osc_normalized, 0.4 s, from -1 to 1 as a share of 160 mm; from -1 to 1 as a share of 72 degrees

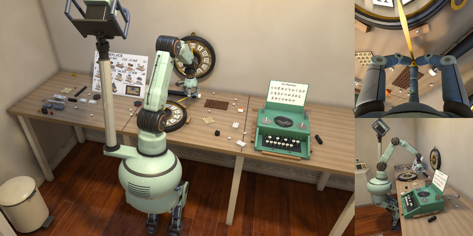R 464 -76 869, 1 -1 -100, 100 9 1, 10, tips 0 -13 132, 11 6 132, -10 7 132. Base. Camera -1045 -431 1858, 77 23 -60, 27 -96 -2

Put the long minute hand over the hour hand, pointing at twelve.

[-0.339, 0.303, 0.030, 0.009, -0.003, -0.628, 1.00, 0.000, 0.000, 0.000, 0.000, 0.000, 0.000, 0.000, 0.000, 0.000, 0.000, 0.000, 0.000]
